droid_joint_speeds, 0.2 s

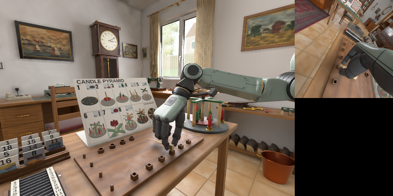R joints -57 11 92 28 -78 -48, 276 498 47, 0 0 -100, -27 96 0, 6, tips 19 38 149, 21 73 150, 8 53 89, -13 49 79. Torso joints 670. Camera -105 724 273, 92 -35 -16, -35 -94 -1

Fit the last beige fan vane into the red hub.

[0.00, -0.01, -0.01, 0.00, 0.01, -0.01, 1.00, 0.000, 0.013, 0.000, 0.003, -0.018, 0.000, 0.000, 0.000, 0.000, 0.000, 0.000, 0.000, 0.000]
